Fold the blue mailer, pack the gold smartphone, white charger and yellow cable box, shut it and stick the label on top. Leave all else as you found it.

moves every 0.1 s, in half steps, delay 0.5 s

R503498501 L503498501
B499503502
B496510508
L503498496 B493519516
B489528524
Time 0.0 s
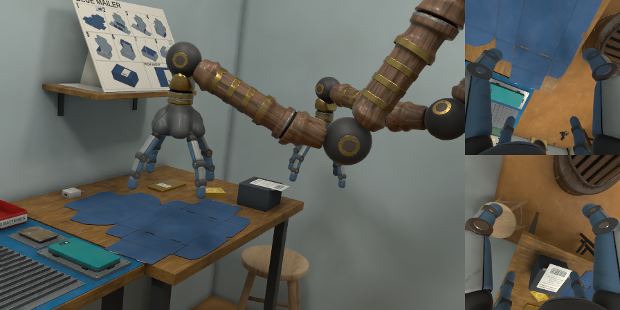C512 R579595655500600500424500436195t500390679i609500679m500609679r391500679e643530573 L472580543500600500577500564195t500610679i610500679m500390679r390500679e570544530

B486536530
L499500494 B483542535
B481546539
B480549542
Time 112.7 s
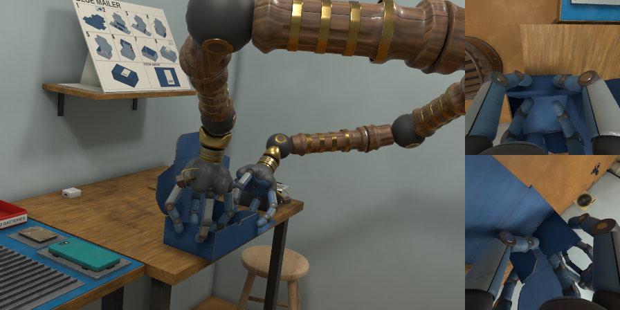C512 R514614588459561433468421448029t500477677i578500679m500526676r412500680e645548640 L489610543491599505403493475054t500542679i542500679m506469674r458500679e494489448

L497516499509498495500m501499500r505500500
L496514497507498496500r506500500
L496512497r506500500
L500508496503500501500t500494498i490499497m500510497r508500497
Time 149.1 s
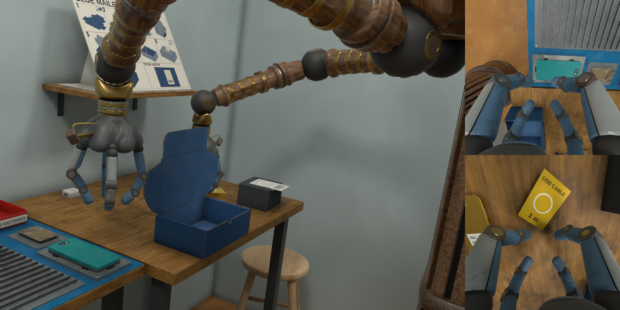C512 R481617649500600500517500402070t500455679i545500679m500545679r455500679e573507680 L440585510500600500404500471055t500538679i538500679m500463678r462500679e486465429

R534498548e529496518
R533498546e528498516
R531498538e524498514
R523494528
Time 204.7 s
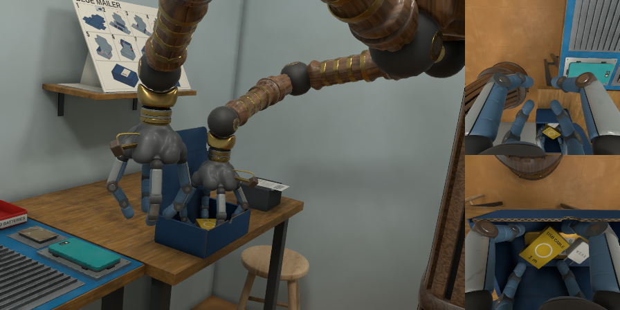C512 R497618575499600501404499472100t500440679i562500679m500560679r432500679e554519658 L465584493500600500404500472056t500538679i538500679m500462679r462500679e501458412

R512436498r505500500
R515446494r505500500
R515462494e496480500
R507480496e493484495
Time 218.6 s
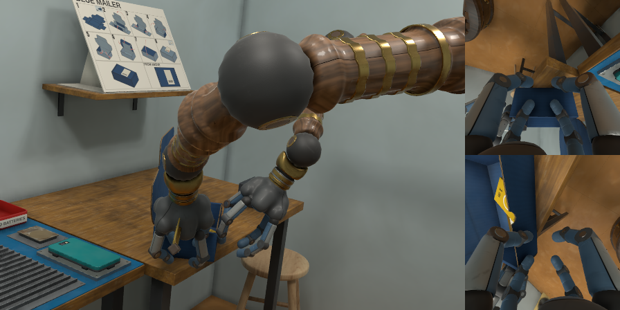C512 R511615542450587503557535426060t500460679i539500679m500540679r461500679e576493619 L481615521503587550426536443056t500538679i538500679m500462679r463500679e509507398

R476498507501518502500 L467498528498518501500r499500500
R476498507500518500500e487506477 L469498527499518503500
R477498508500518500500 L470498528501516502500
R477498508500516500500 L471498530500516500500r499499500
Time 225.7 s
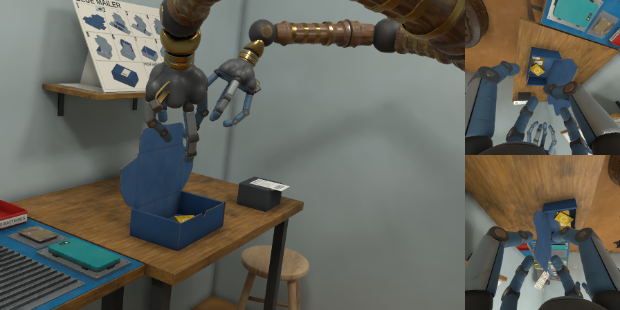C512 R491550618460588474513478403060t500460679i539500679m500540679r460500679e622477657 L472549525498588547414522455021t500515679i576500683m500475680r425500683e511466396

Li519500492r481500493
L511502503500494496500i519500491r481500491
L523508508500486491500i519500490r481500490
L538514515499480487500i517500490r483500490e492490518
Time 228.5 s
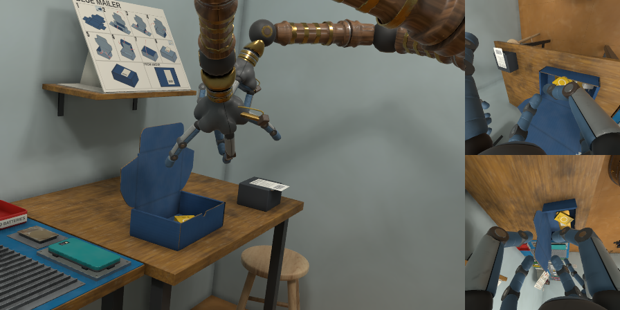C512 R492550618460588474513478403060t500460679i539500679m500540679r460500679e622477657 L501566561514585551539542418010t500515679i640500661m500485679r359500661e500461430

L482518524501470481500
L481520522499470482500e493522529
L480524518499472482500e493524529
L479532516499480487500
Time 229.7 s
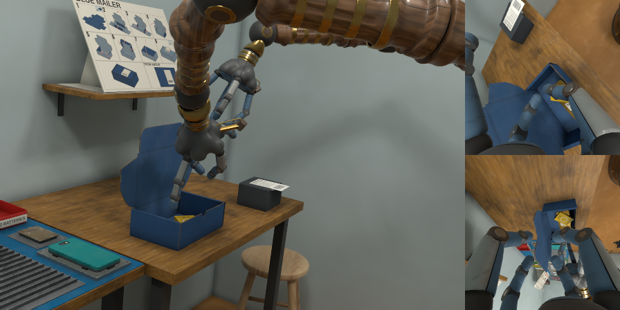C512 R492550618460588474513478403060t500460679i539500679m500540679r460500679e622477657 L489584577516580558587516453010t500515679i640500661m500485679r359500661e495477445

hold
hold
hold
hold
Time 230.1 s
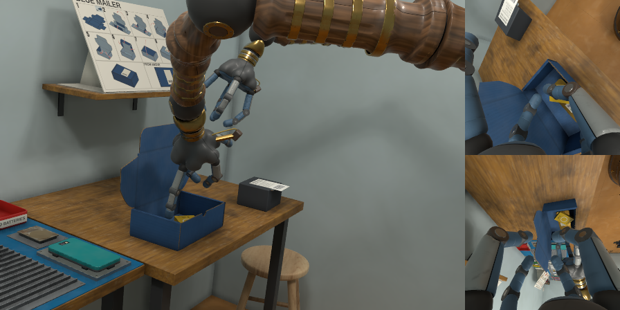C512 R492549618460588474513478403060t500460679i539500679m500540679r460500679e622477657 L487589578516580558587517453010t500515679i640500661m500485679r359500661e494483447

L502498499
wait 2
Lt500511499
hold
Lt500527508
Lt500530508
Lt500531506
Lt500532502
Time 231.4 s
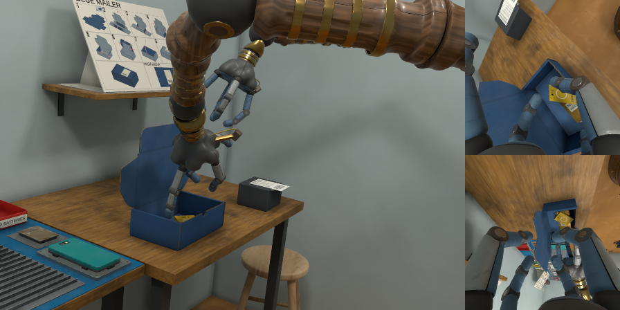C512 R492550618460588474513477403060t500460679i539500679m500540679r460500679e622477657 L487589578516580558587517453037t500541685i640500661m500485679r359500661e494482447

Lt500518494
hold
hold
L506502494
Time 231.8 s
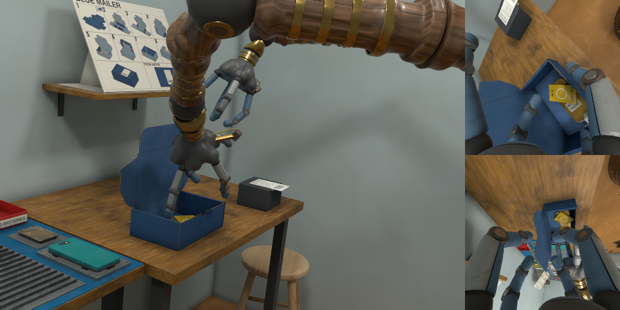C512 R492550618460588474513477403060t500460679i539500679m500540679r460500679e622477657 L487589578516580558587517453076t500580686i640500661m500485679r359500661e494482447

L513508490
L520512486
L525516484
L520516486
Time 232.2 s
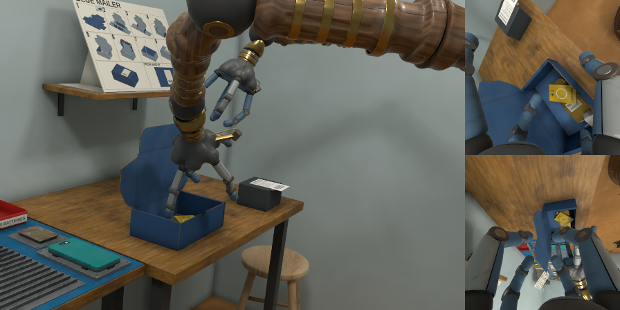C512 R492550618460588474513477403060t500460679i539500679m500540679r460500679e622477657 L487589578516580558587517453101t500605680i640500661m500485679r359500661e494482447

L511516491
L506516494
L502516496
L502512499
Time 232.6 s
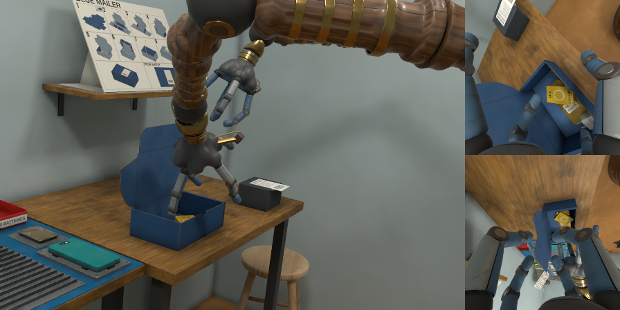C512 R492550618460588474513477403060t500460679i539500679m500540679r460500679e622477657 L489591577516580558587517453102t500606679i640500661m500485679r359500661e494482446

L502508499e499512507
L501502502
L499500507
L500498512
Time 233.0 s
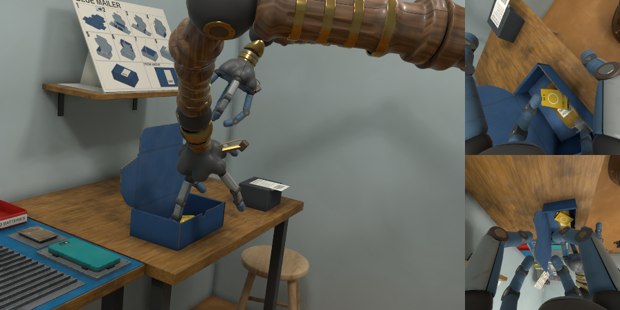C512 R492550618460588474513477403060t500460679i539500679m500540679r460500679e622477657 L492595575516580558587517453102t500607679i640500661m500485679r359500661e494483446

L496498514
L497498515r501500500
L498498517
L497498515r504500502
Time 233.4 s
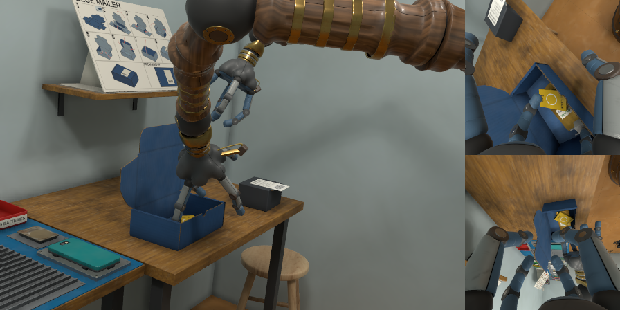C512 R492550618460588474513478403060t500460679i539500679m500540679r460500679e622477657 L491598575516580558587517453102t500607679i640500661m500485679r359500661e494485446

L497498515
L499498514r501500501
L499500514r498500499
L497498511r497500498
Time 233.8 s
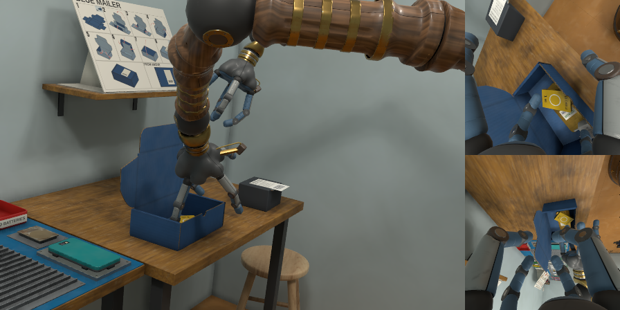C512 R492550618460588474513478403060t500460679i539500679m500540679r460500679e622477657 L491598578516580558587517453102t500607679i640500661m500485679r359500660e494486449

L499498507r497500498
hold
Lr499500500
L502498499
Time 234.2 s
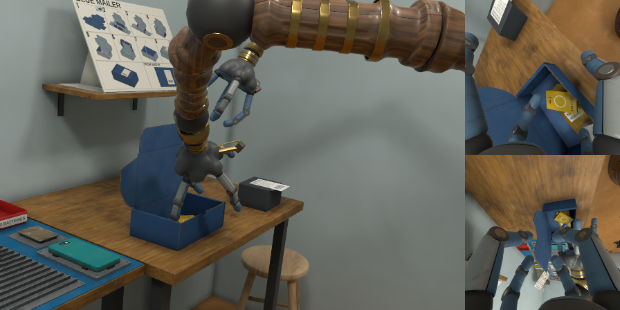C512 R492550618460588474513478403060t500460679i539500679m500540679r460500679e622477657 L490598582516580558587517453102t500607679i640500661m500485679r362500662e494487452

Lr501500501
hold
L509498500r501500500
L518498499
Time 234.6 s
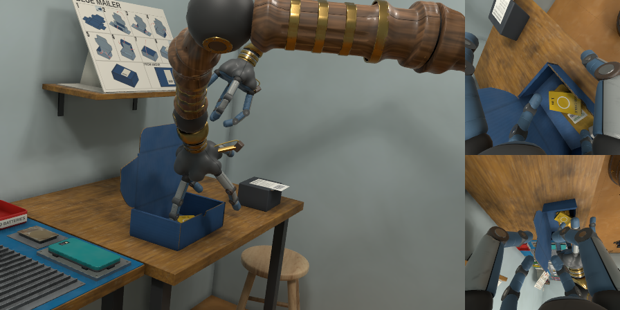C512 R492550618460588474513477403060t500460679i539500679m500540679r460500679e622477657 L489598584516580558587517453102t500607679i640500661m500485679r359500660e494488453

L529496502e501488513
L536496503e501480522
L535502505e501492522
L530508504e501504518
L520512503e501510513
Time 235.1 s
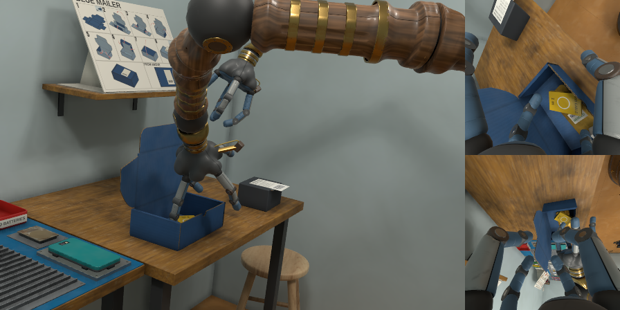C512 R492550618460588474513477403060t500460679i539500679m500540679r460500679e622477657 L490598584516580558587517453102t500607679i640500661m500485679r360500661e494488454

L514516504e500520516
L510514506e500522516
L509510508e501516518
L510506513
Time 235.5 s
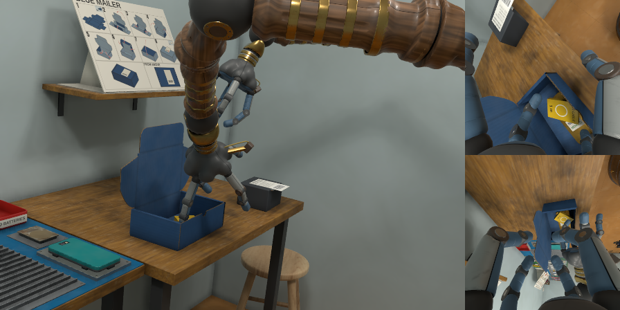C512 R492550618460588474513477403060t500460679i539500679m500540679r460500679e622477657 L496598585516580558587517453102t500607679i640500661m500485679r360500661e494483457

L507498517
L504498519
L498498522
L495498524
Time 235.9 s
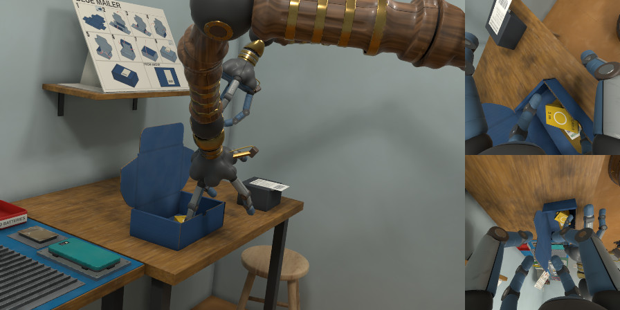C512 R492549618460588474513478403060t500460679i539500679m500540679r460500679e622477657 L499601586516580558587517453102t500607679i640500661m500485679r360500661e495483460

L496498521
L498496517
L499492510
L499482498
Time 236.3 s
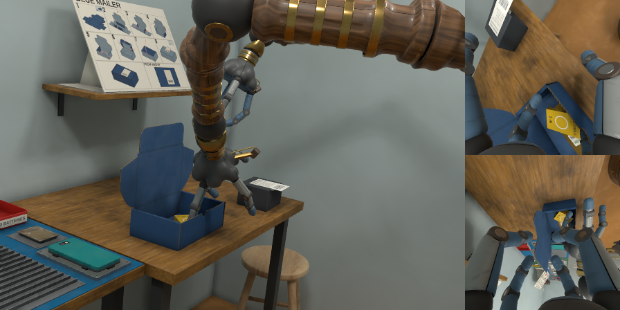C512 R492549618460588474513477403060t500460679i539500679m500540679r460500679e622477657 L500602590516580558587517453102t500607679i640500661m500485679r360500661e495484464

L498472488
L489466472
L477464460e495498455
L458468446e494510441
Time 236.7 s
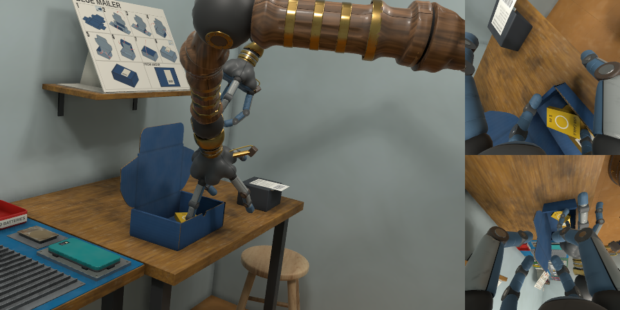C512 R492550618460588474513477403060t500460679i539500679m500540679r460500679e622477657 L499602595516580558587517453102t500607679i640500661m500485679r360500661e495487467

L447476438e496522431
L454484448e497526446
L470488464
L487492482
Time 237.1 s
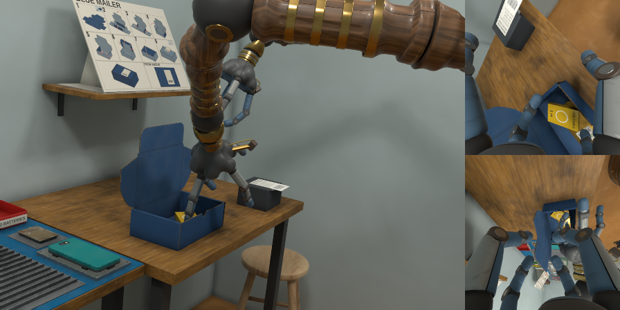C512 R492550618460588474513477403060t500460679i539500679m500540679r460500679e622477657 L498597592515580558587517453102t500607679i640500661m500485679r360500661e495483464

L497496495
hold
hold
L501506497
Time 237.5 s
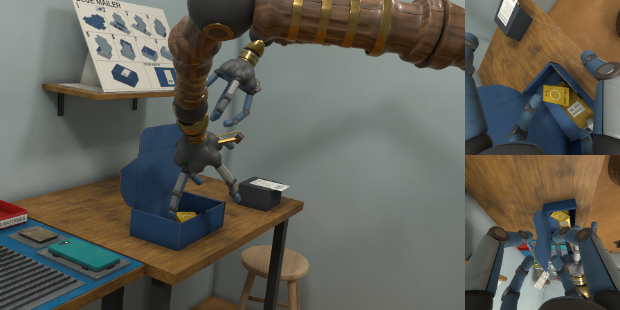C512 R492549618460588474513478403060t500460679i539500679m500540679r460500679e622477657 L488591581516580558587517453102t500607679i640500661m500485679r360500661e494483450

L499516498
L499526498
L499532498
L502530499
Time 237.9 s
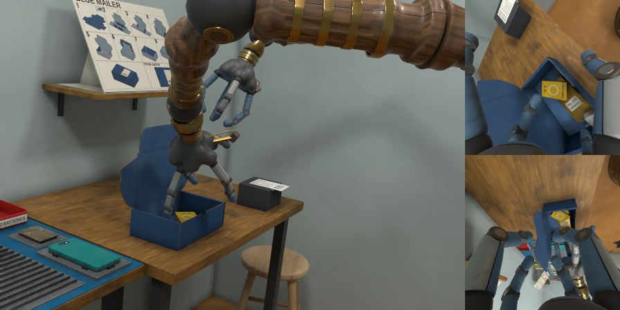C512 R492550618460588474513477403060t500460679i539500679m500540679r460500679e622477657 L486591579516580558587517453102t500607679i640500661m500485679r360500661e494484447

L502522499
L503516498
L503512498e500512509
L505506502
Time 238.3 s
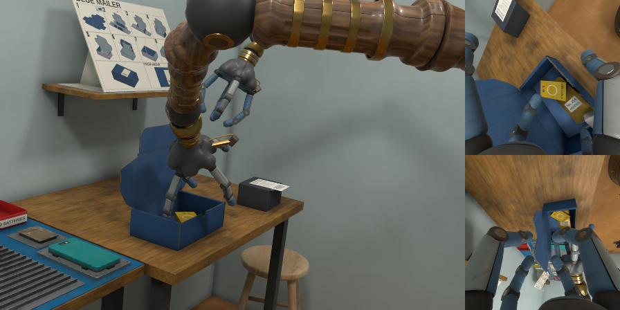C512 R492550618460588474513478403060t500460679i539500679m500540679r460500679e622477657 L485594579516580558587517453102t500607679i640500661m500485679r360500661e494487448

L507500505
L509498508r499500499
L510498510r498500499
L511498512
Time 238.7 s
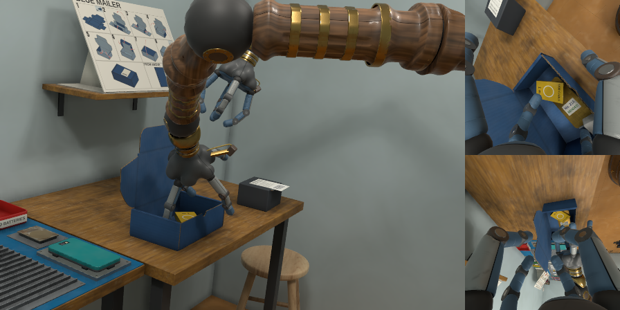C512 R492550618460588474513478403060t500460679i539500679m500540679r460500679e622477657 L485600578516580558587517453102t500607679i640500661m500485679r360500661e494492448

L512498514r498500499
L512498514r500501500
L511498512r502502501
L511498512r505503503
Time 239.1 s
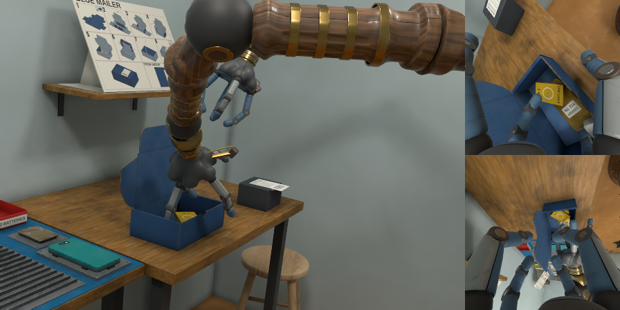C512 R492550618460588474513478403060t500460679i539500679m500540679r460500679e622477657 L486601580516580558587517453102t500607679i640500661m500485679r360500661e494491450

L511498512r506503503
L511498512
L511498512r501502501e501504518
L510496510r496500498e501504518
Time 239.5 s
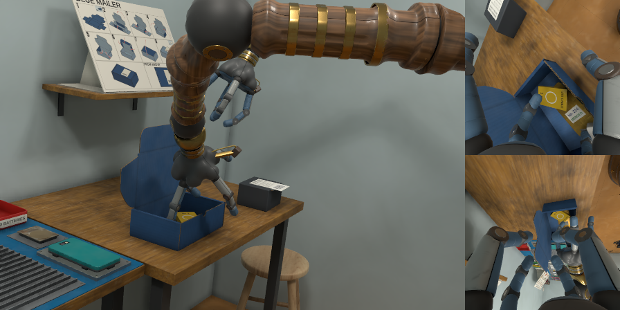C512 R492550618460588474513477403060t500460679i539500679m500540679r460500679e622477657 L488601583516580558586517453102t500607679i640500661m500485679r358499659e494491453

L508492507r494498497e501504513
L504480502r494496496
L500470496r497498498
L492462482r501500500
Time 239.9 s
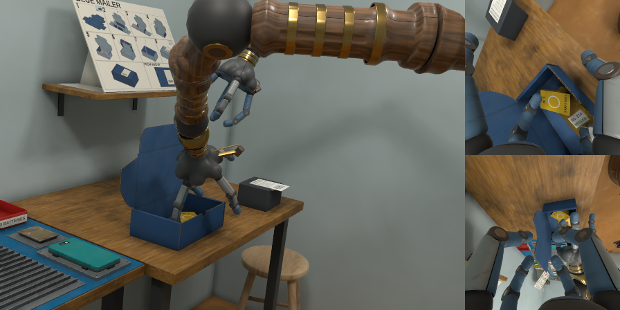C512 R492550618460588474513477403060t500460679i539500679m500540679r460500679e622477657 L490601586516580558586517453102t500607679i640500661m500485679r364501663e494490456

L485460465r502501501
L484468459
L486478462e500500468
L492488477
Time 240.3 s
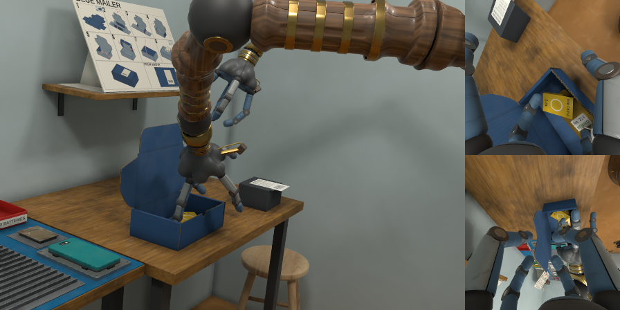C512 R492550618460588474513477403060t500460679i539500679m500540679r460500679e622476657 L491599588516580558587517453102t500607679i640500661m500485679r358500660e494488458

hold
L503498501
hold
hold
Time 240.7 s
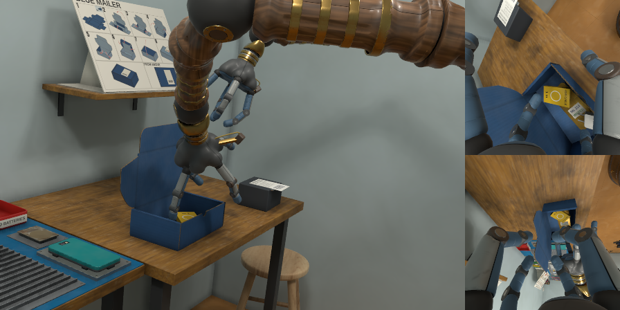C512 R492550618460588474513477403060t500460679i539500679m500540679r460500679e622476657 L488592582515580558587517453102t500607679i640500661m500485679r360500661e494484450

L505504497494500497500
L507510496486498492500
L513518495480498488500
L515524494473498485500
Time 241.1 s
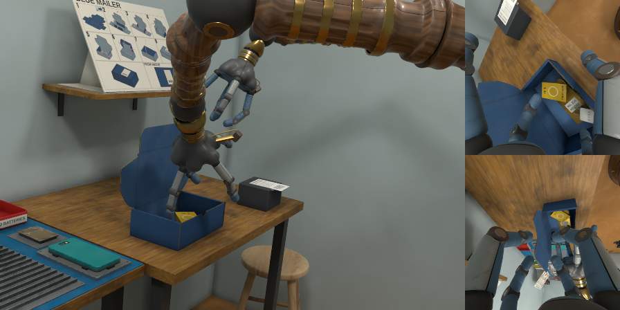C512 R492549618460588474513477403060t500460679i539500679m500540679r460500679e622477657 L487590579516580558587517453102t500607679i640500661m500485679r360500661e494483448

L516524496473498485500
L513522495480496488500
L509522492490498494500
L505520493e501514518
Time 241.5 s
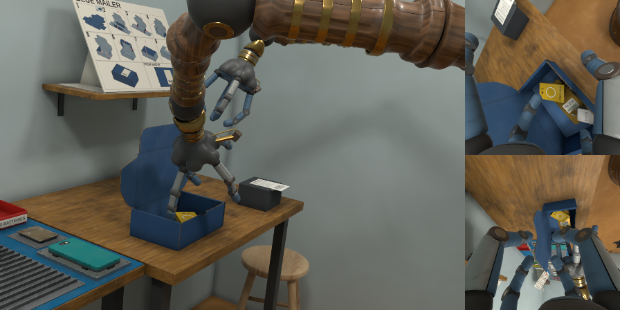C512 R492549618460588474513478403060t500460679i539500679m500540679r460500679e622477657 L488591578518582554587512453102t500607679i640500661m500485679r360500661e494483450

L502516495498500501500e501516513
L500512500e501520513
L500510504500500500500e501520511
L501508506e502514515
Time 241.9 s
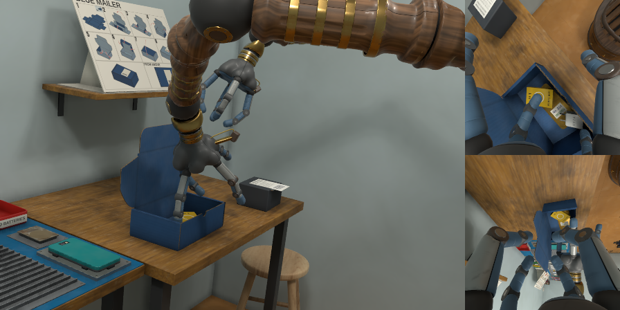C512 R492550618460588474513477403060t500460679i539500679m500540679r460500679e622477657 L491597577526588539589494454102t500607679i640500661m500485679r360500661e495484459

L499506507e500514516
L499504510e502516515
L497506511
L493504513
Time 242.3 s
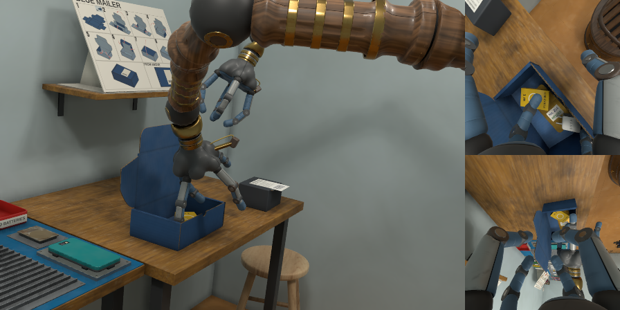C512 R492550618460588474513478403060t500460679i539500679m500540679r460500679e622477657 L491602576527589538589493454102t500607679i640500661m500485679r360500661e495486461

L493502513
L493502513r500497500
L495502512r501496501
L496498509r501495501
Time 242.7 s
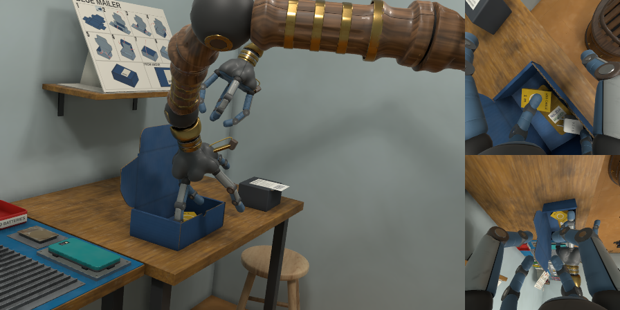C512 R492550618460588474513478403060t500460679i539500679m500540679r460500679e622477657 L491603578527589537589493455102t500607679i640500661m500485679r360500660e495487464

L498488501r503494502
L502472495r505495503
L501450493r504499502e498480485
L502434495r500503500e500466491
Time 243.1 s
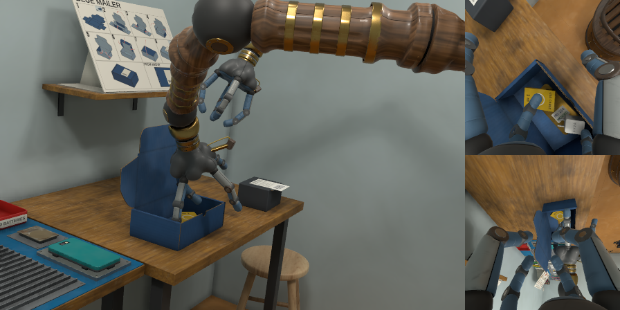C512 R492549618460588474513477403060t500460679i539500679m500540679r460500679e622477657 L489604581526590536589492455102t500607679i640500661m500485679r359501660e495489467

L503438498r498505499
L502452499r497504498
L502472499
hold
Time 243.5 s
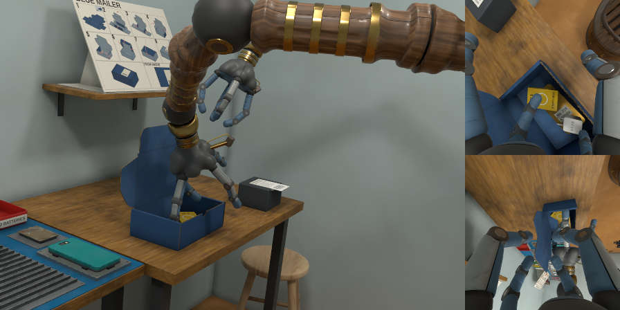C512 R492550618460588474513477403060t500460679i539500679m500540679r460500679e622477657 L488601582526589537589493455102t500607679i640500661m500485679r361495661e495488467

hold
L502498499
Lt500488500i499500500m500492500r504500503
L502498499t500466506i487500510r514500510
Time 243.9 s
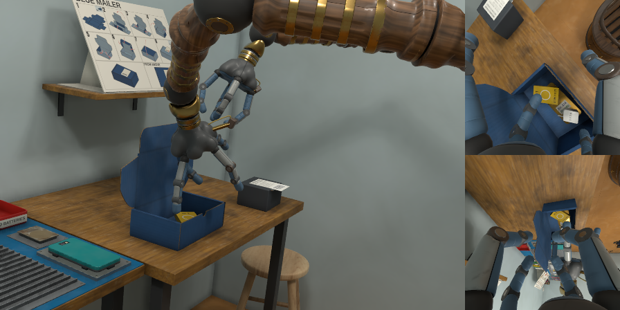C512 R492549618460588474513477403060t500460679i539500679m500540679r460500679e622477657 L488589581526589538589493454102t500607679i640500661m500485679r361500661e495480464

Lt500464504i482500511m500492500r518500511
Lt500464501i482500511m500492500r518500511
Lt500466496i481500509m500492499r519500509
Lt500474495i481500508m500492499r519500508
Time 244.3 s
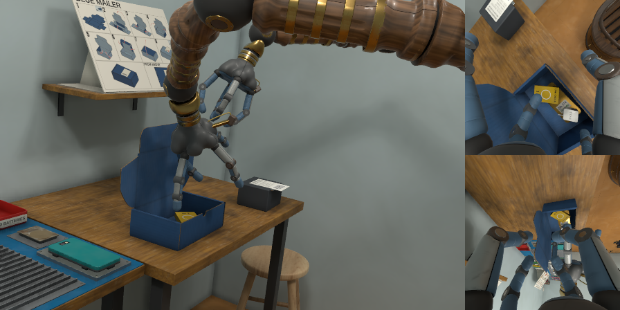C512 R492550618460588474513477403060t500460679i539500679m500540679r460500679e622477657 L488588581527589538589493454102t500606679i640500661m500485679r361500661e495479463

Lt500485497i480500507m500491500r520500507
Li480500506m500489501r520500506
Li480500505m500489502r520500505
Li480500504m500492501r520500504
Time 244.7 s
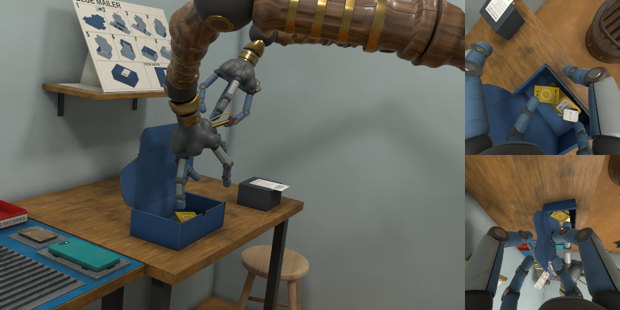C512 R492550618460588474513477403060t500460679i539500679m500540679r460500679e622477657 L488588582527589538589493454068t500563683i622500672m500475678r379500673e495479463

Li480500503r520500503
Li480500501r520500501
Li480500500r520500500
Li480500499r520500499
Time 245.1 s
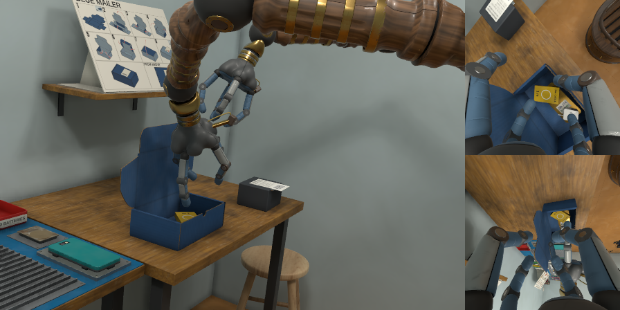C512 R492550618460588474513477403060t500460679i539500679m500540679r460500679e622477657 L488588581527589538589493454059t500542679i598500681m500464678r403500681e495479463

L500494496502506503500i480500498r520500498
L499490489502514508500i480500497r517500497
L497486483502522512500i484500497r513500497
L495484480504528516500i490500497r509500497e500496491
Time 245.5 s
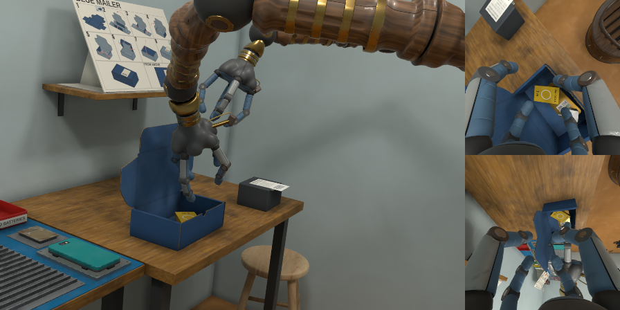C512 R492550618460588474513477403060t500460679i539500679m500540679r460500679e622477657 L488588581527589538589493454065t500542679i574500684m500458679r427500685e495479463

L492482477505532518500i495500498r506500497e500494491
L492482477506532519500e500492491
L494482478506532519500
L494480478505532518500
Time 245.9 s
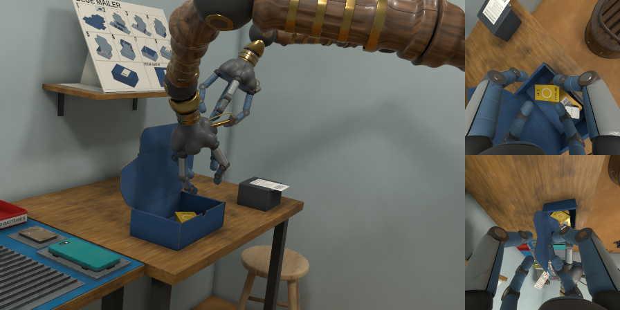C512 R492550618460588474513477403060t500460679i539500679m500540679r460500679e622477657 L488586580526589537585497448065t500542679i550500681m500458679r450500682e495479463

L493482476505530518500
L494484478505530518500
L494482478504532519500e500494488
L494480478504532519500e501492486
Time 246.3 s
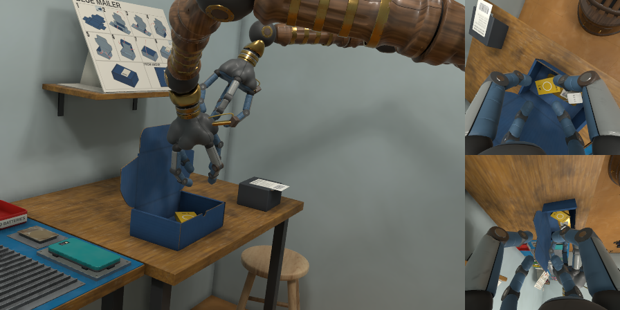C512 R492550618460588474513477403060t500460679i539500679m500540679r460500679e622477657 L486583576522591535570511429065t500542679i543500679m500458679r458500679e495476459

L494482478505532518500e501492486
L494484478505532518500e501498481
L493482476505530518500e501496481
L493482476505530518500e502496478
